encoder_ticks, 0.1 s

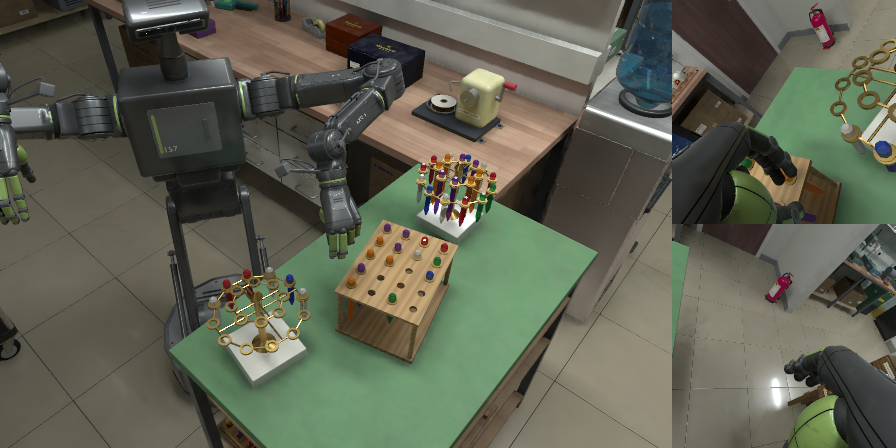R joints 129 68 -82 114 -85 98 -134, 397 -298 414, -1 1 -100, 100 0 -1, 96, tips 15 -12 123, 21 106 124, 4 106 125, -13 107 122, -28 104 102. L joints 124 63 -119 114 74 -63 57, 501 284 231, 0 -1 -100, -100 -4 0, 23, tips 15 -28 125, 24 -66 125, 7 -66 126, -10 -41 66, -21 -39 59. Torso joints 460. Base. Camera 1297 84 1067, -71 18 -68, 25 97 0
3513,2826,1110,3340,1077,3166,522,96,15,-12,123,21,106,124,4,106,125,-13,107,122,-28,104,102,3463,2764,695,3341,2891,1332,2702,23,15,-28,125,24,-66,125,7,-66,126,-10,-41,66,-21,-39,59,460,0,0,2048

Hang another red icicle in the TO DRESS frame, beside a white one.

3513,2825,1109,3339,1077,3166,521,96,15,-12,123,21,106,124,4,106,125,-13,107,122,-28,104,102,3469,2848,699,3321,2900,1323,2614,23,15,-28,125,24,-65,125,7,-66,126,-10,-41,65,-21,-39,59,460,0,0,2048
